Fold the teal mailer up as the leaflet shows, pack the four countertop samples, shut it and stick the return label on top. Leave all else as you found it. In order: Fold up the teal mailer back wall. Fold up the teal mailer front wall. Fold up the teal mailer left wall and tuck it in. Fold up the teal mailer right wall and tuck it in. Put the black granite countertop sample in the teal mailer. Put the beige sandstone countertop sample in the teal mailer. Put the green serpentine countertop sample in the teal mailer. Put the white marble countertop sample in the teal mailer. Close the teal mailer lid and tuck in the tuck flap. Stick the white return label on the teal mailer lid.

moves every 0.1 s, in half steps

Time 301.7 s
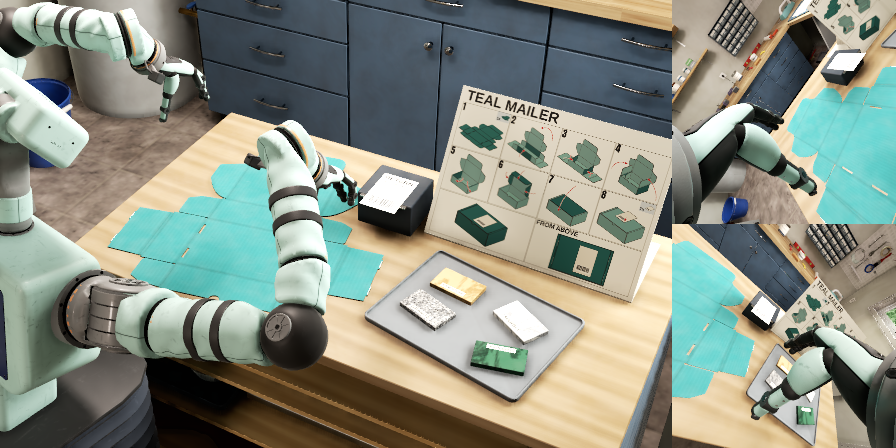C539 R493737555500600500567500574080t513490603i518589604m503590605e481724470 L429721616500600500433500426081t513510603i518411604m503410605e351693638

R496496499 L496498499
R496490499e500492500 L496490499e496488495
R495474496501500498500e495474496 L494474498501500498500e485462483
R494456495e492456494 L492456494e480440474
R491446495e494452501 L492446494e481434472
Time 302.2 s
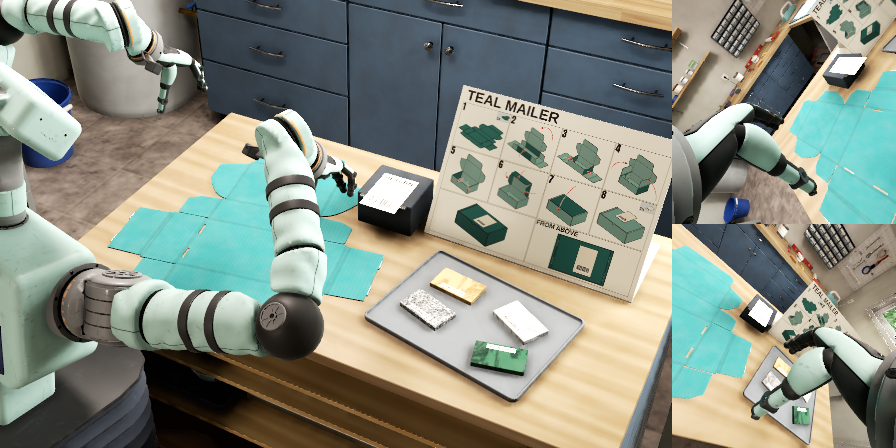C539 R493730555500600500567499574080t513490603i518589604m503590605e480718469 L429714616500600501433501426081t513510603i518411604m503410605e348685634

R494444498e498454506 L494444498e487438475
R499452502e499458504 L499452502e491448483
R500456503e498456503 L501456506e494452485
R500460503e496458502 L499462504e494454485
R500464503e498462503 L499466502e494458488
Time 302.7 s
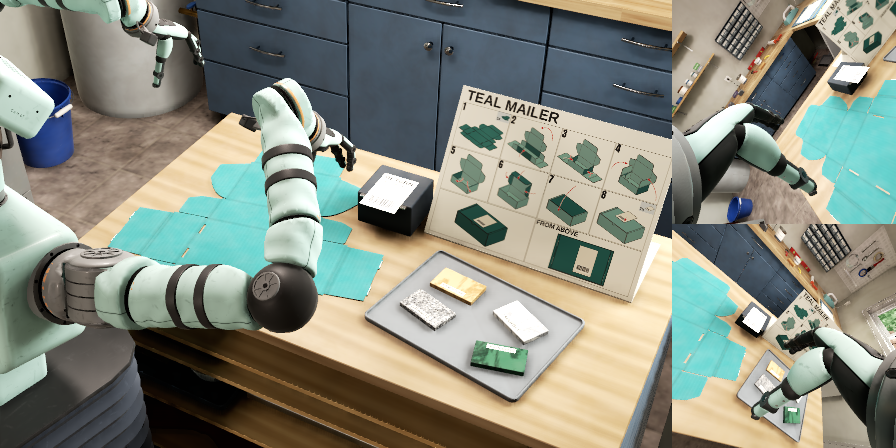C539 R493718555500600500567500574080t513490603i518589604m503590605e478705469 L429702616500600500433500426081t513510603i518411604m503410605e344669628

R498476503500500500500e497464500 L499476502e498462493
Re498478499 L499490502500500500500e500480497
R497498500 Le503496500
L498502503
R499494502500500500500
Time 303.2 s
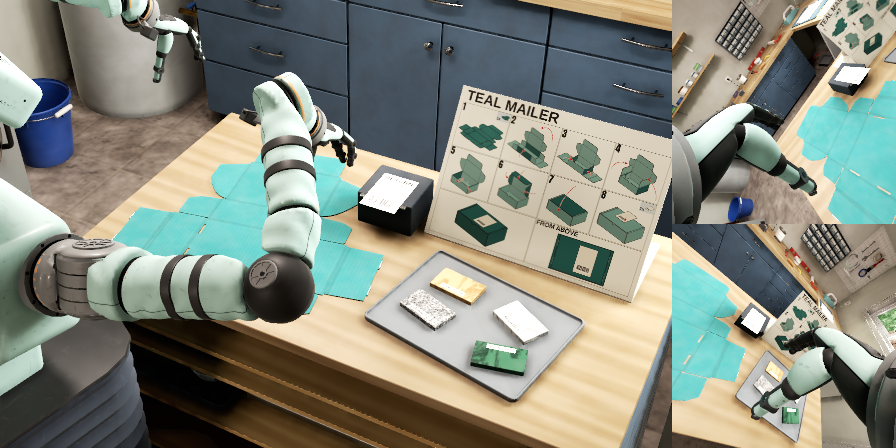C539 R493717555500600500567500574080t513490603i518589604m503590605e478700469 L429701617500600500433500426081t513510603i518411604m503410605e344664627

R497494500
B500499501
B498492505
B495479513
B492466521
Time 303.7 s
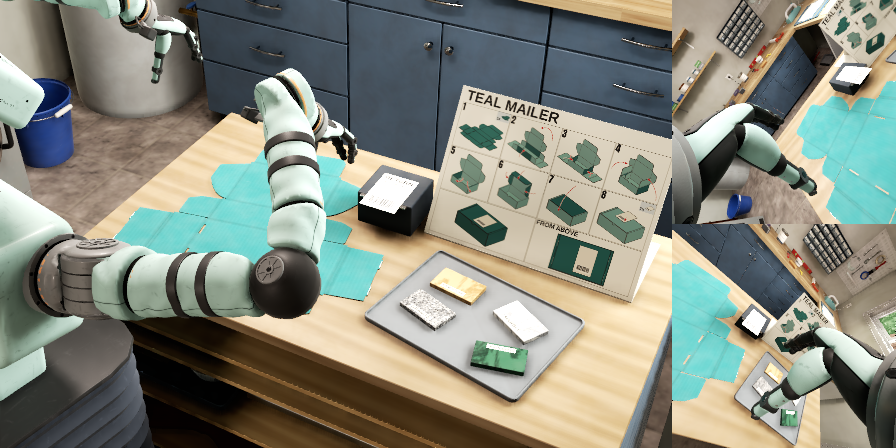C539 R494716556500600499565500576080t513490603i518589604m503590605e481700468 L428701615501600500435500424081t513510603i518411604m503410605e344664623

B489455528
B488447533
B487442535
B487441536
B488445534
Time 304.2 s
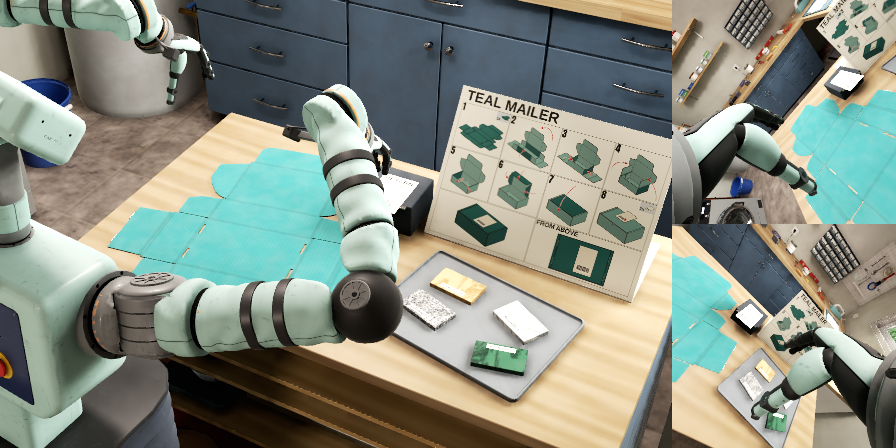C539 R508717547500600500556500583080t513490603i518589604m503590605e505700460 L436700598500600501444500417081t513510603i518411604m503410605e350664598

B489452530
B491461524
B494473517
B497487508
hold
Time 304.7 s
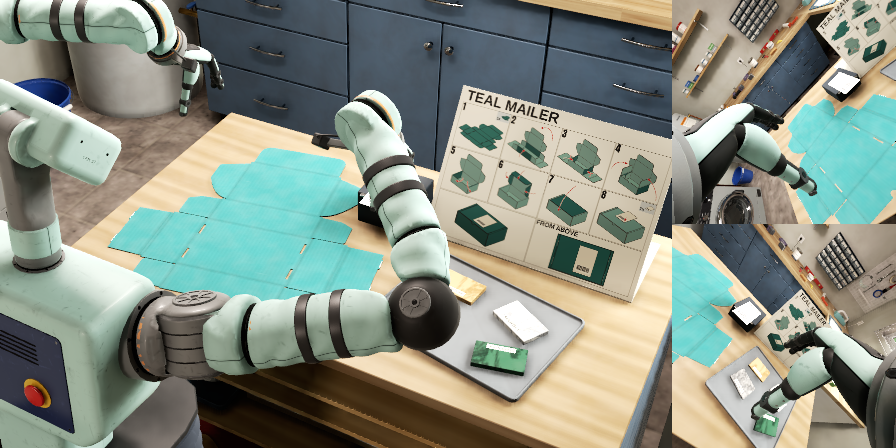C539 R518717544499600500549500587080t513490603i518589604m503590605e521700458 L442700589500600501451500413081t513510603i518411604m503410605e354664582

hold
hold
hold
hold
hold
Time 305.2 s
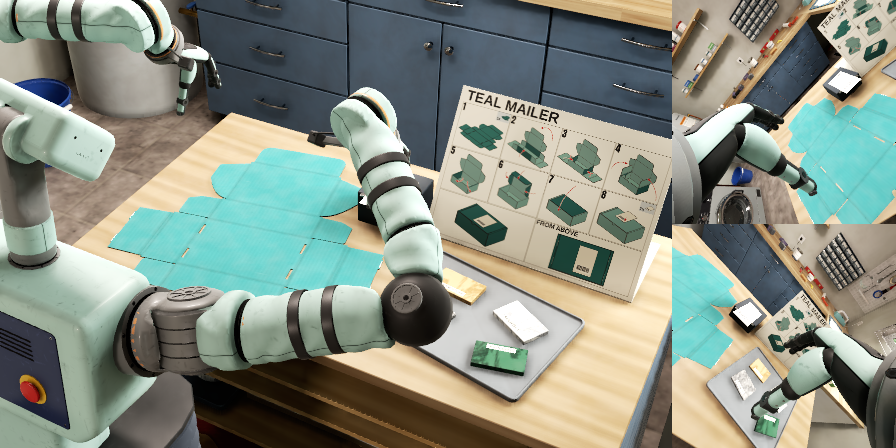C539 R517717544500600500549500587080t513490603i518589604m503590605e521700457 L441701590500600500451500413081t513510603i518411604m503410605e355664582

hold
hold
hold
hold
E510498
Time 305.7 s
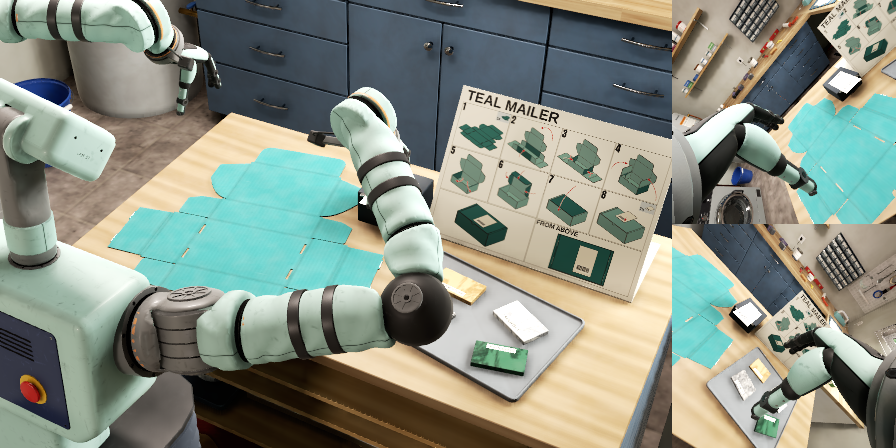C539 R517716545500600500549500587080t513490603i518589604m503590605e521700457 L441701590500600500451500413081t513510603i518411604m503410605e355664582

E528495
E543493
E541493
hold
hold
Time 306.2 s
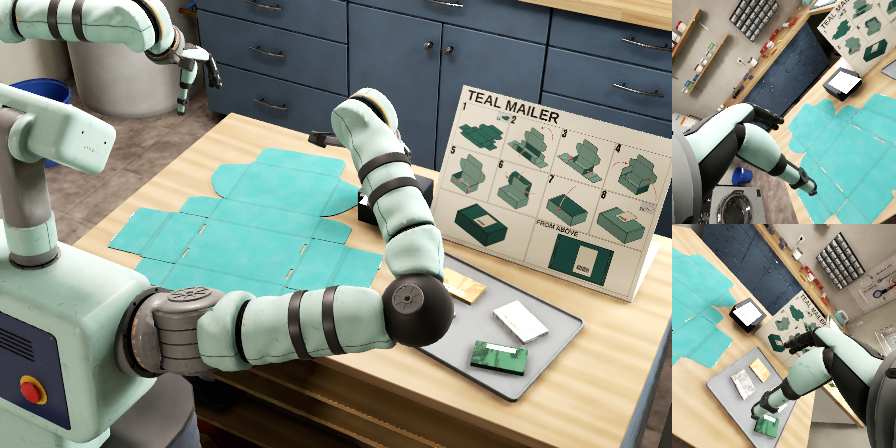C539 R517717544500600500550500587080t513490603i518589604m503590605e521700457 L441701590500600500451500413081t513510603i518411604m503410605e355664582

hold
hold
hold
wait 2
R489530529500494500500 L470542524500498500500
R483564560498490501500 L442586548498496501500
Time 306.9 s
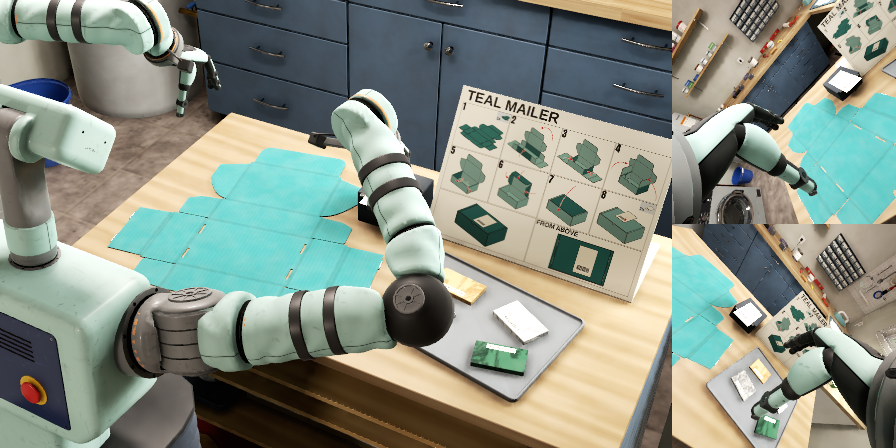C539 R516719546500600500548500588080t513490603i518589604m503590605e521702459 L439704592500600501451500413081t513510603i518411604m503410605e353665584

R480576575497488499500 L428602560497496502500
R480574575497488499500 L428602560496496500500
R482574570498488501500 L431602557497496499500
R481574565500488500500 L432600551498496501500
R481576565500486500500 L432598551499494503500
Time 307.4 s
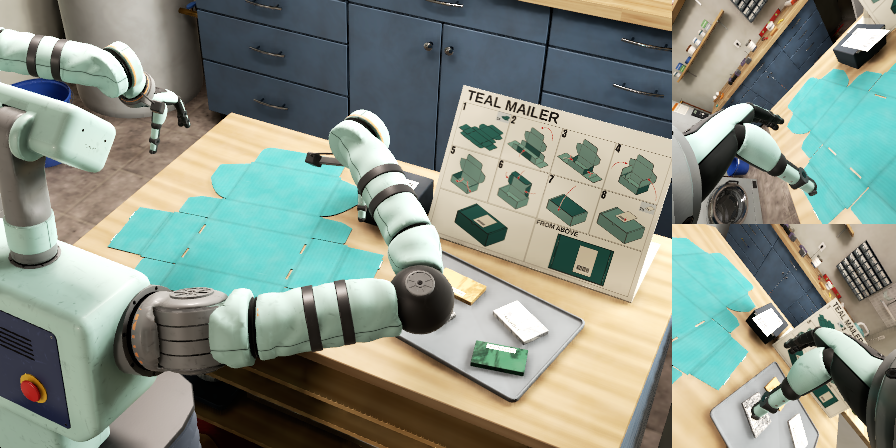C539 R512741567499600497538503593080t513490603i518589604m503590605e524715477 L420733608499600498454498411081t513510603i518411604m503410605e335681594

R482574567500486500500 L433598553498494501500
R482576570500488500500 L433600556497496502500
R482576570500488500500 L434602555497496502500
R485582563500488500500 L441604551498496501500
R489592554500492500500 L452608545500496500500
